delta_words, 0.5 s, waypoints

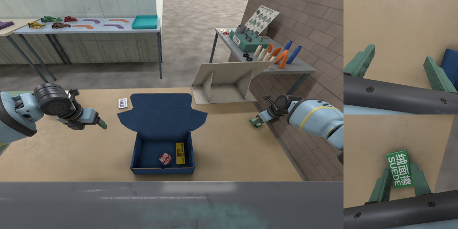R 491 598 464, -9 97 24, 92 -1 40, 33. L -334 453 330, 1 97 25, 100 -1 0, 85. Base. Head 0 49. Camera 1434, 0 75 66, 100 0 0

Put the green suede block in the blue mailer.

R down 1 tipaway 0 close 10 L left 11 up 2 away 3 tipaway 1 B500500500 E500500
